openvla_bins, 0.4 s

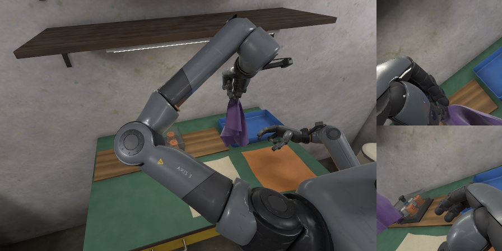R 333 67 832, -85 51 -11, -41 -54 73, 69, tips 17 4 124, 27 89 125, 6 90 125, -13 40 67. L 157 -96 660, 2 75 66, 24 64 -73, 0, tips 16 -44 121, 24 -56 125, 6 -53 123, -14 -43 57. Base. Camera 715, -4 -80 -61

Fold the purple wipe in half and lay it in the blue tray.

128 128 128 128 128 128 185 128 128 128 128 128 128 128 128 128 128 128 128 128 128 128 128 128 128 0 128 128 128 128 128 128 128 128 128 128 128 128 128 128 128
